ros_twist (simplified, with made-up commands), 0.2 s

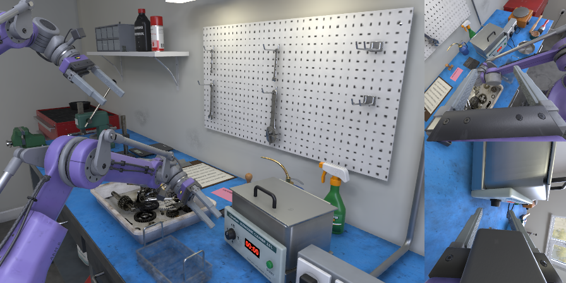R 557 -1 93, 24 -80 -56, -9 -59 80, 56. L 342 165 462, 50 -57 -65, -80 -59 -9, 80. Camera 21 -678 580, 59 76 -27, 78 -62 -1

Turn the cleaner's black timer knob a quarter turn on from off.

right_twist: {linear: {x: 0.001, y: 0.006, z: -0.001}, angular: {x: 0.00, y: 0.02, z: 0.00}}
right_gripper: {position: 0.056}
left_twist: {linear: {x: 0.000, y: 0.000, z: 0.000}, angular: {x: 0.00, y: 0.00, z: 0.00}}
left_gripper: {position: 0.080}
